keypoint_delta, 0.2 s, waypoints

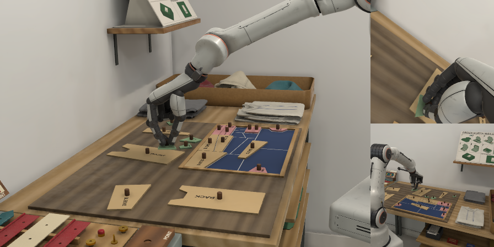R -64 421 1343, -1 100 0, -95 -1 32, 2, tips 22 54 177, 33 77 178, 9 79 178, -14 57 90, -31 57 81. Base. Camera 503, -1 27 96, 100 3 0

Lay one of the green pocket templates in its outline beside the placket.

R542500546499500503508500502t500503499i501500499m500499500r500500500l500500500 B500500500
